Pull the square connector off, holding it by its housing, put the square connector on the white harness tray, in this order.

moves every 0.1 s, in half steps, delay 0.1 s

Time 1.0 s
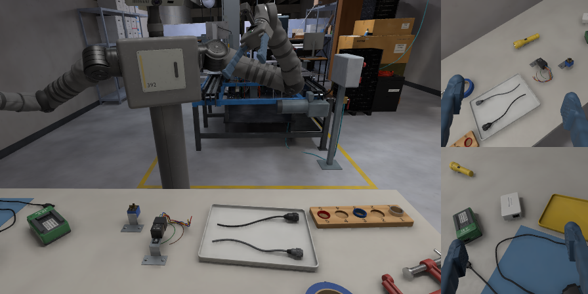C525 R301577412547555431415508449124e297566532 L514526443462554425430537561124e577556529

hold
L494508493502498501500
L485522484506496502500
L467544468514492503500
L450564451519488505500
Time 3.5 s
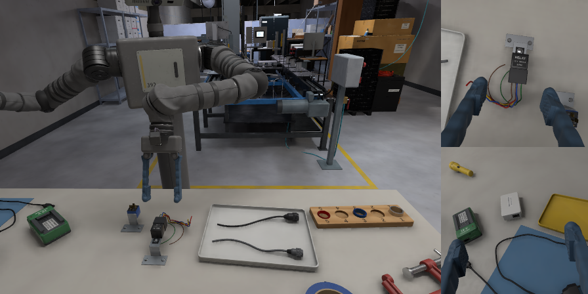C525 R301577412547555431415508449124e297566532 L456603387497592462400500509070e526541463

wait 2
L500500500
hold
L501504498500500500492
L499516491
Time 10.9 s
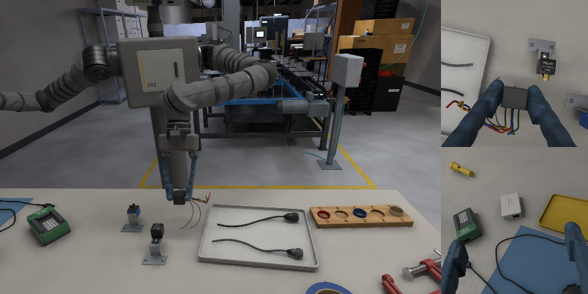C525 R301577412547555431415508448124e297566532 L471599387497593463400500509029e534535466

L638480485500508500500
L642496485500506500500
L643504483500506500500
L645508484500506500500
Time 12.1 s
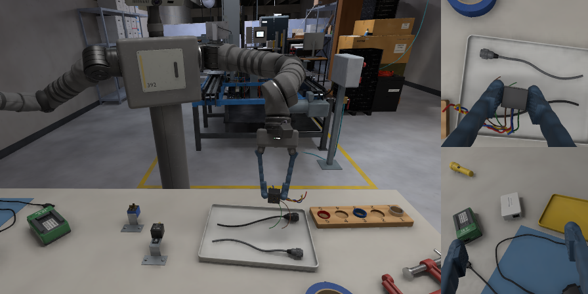C525 R301577412547555431415508449124e297566532 L531597381493592463402500519029e560533485

hold
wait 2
L497510497
L495522490
L492540482
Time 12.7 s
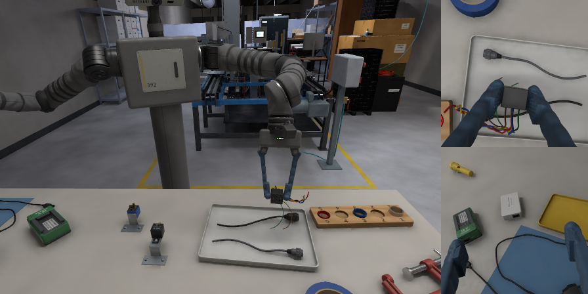C525 R301577412547555431415508449124e297566532 L532598381493592463402500519029e560533485

L492554476
L490568471
L489576468498500499500
L487582465
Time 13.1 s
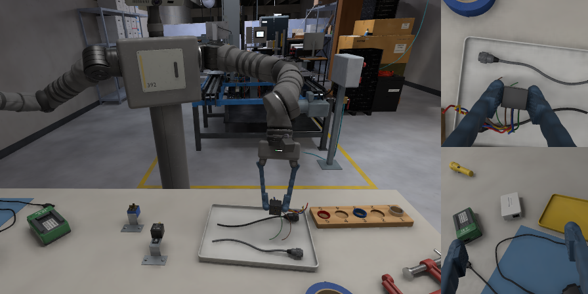C525 R301577412547555431415508449124e297566532 L530605377492593463402500519029e556537482

L489580468
L491572473
L493560480
L495546490
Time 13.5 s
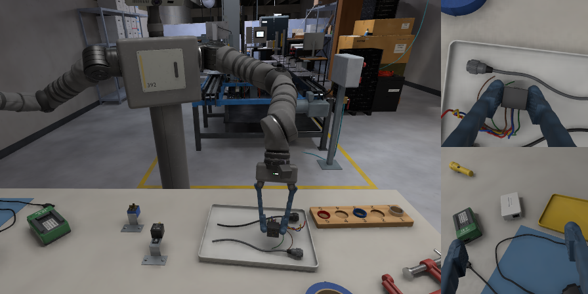C525 R301577412547555431415508449124e297566532 L528618372492592463402500519029e549545477

L500534496
hold
hold
L500504500
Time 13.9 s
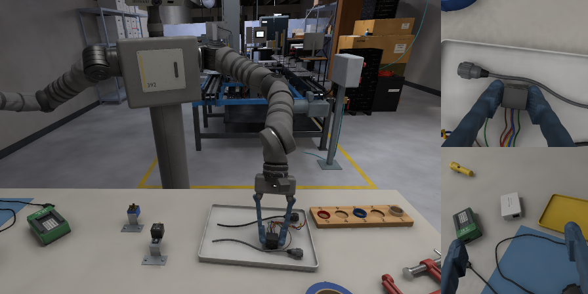C525 R301577412547555431415508449124e297566532 L528625370493592462402500519029e546548476

hold
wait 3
L500504500
L500508500
L500512500
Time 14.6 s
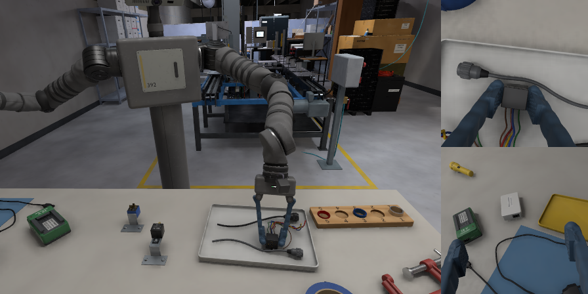C525 R301577412547555431415508449124e297566532 L528625370493592462402500519029e546548476

L500500500
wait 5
L500500500500500500515
hold
hold
hold
hold
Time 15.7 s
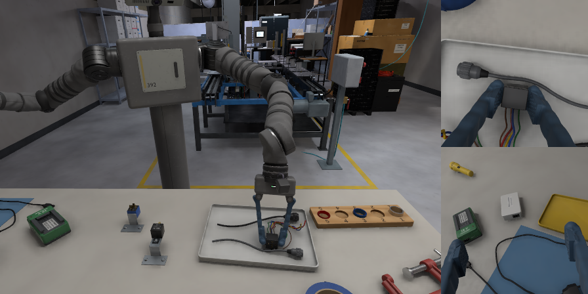C525 R301577412547555431415508449124e297566532 L528625370493592462402500519030e546548476

hold
L500498500500500500512
L500488500
L502472501
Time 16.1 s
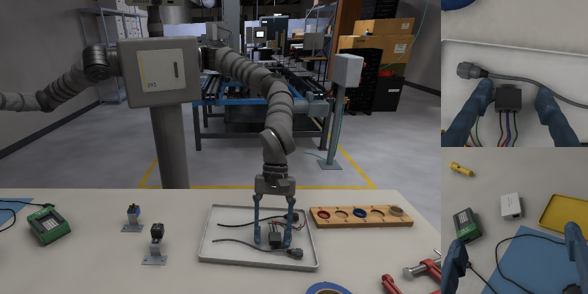C525 R301577412547555431415508449124e297566532 L528625370493592462402500519056e546548476

L502446505
L503424510
L503406520
L505398532
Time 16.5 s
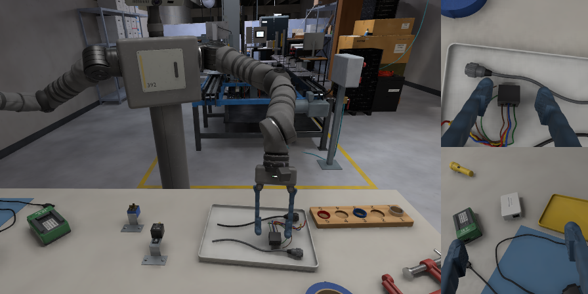C525 R301577412547555431415508448124e297566532 L528616371493592462402500519056e548544477

L507400539
L509408540
L507426533
L505446526
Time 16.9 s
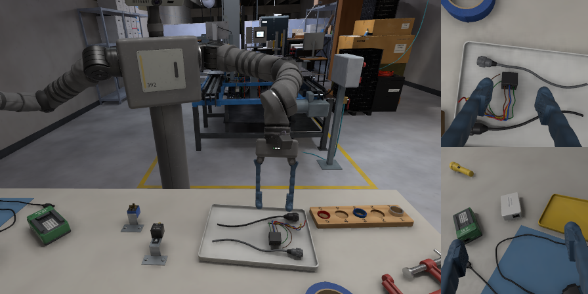C525 R301577412547555431415508448124e297566532 L529600377493592462402501519056e556536482

L503468516
hold
hold
hold
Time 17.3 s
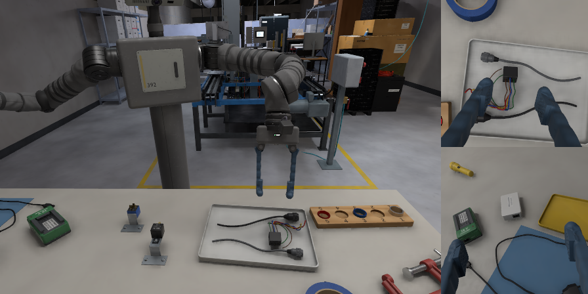C525 R301577412547555431415508449124e297566532 L530595380493592462402500519056e559532484

hold
hold
hold
hold
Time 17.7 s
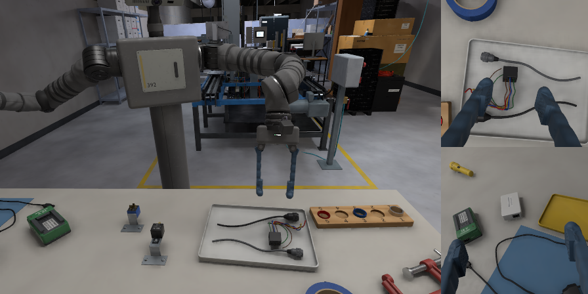C525 R301577412547555431415508449124e297566532 L530595380493592462402500519056e559532484

hold
hold
hold
hold
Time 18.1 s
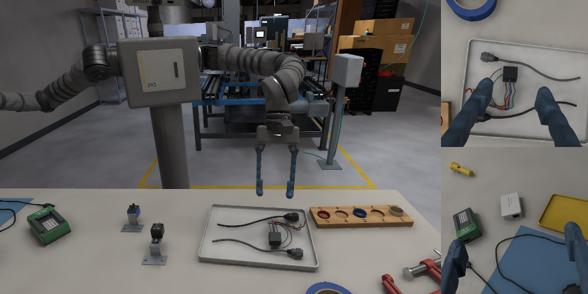C525 R301577412547555431415508449124e297566532 L530595380493592462402500519056e559532484

done
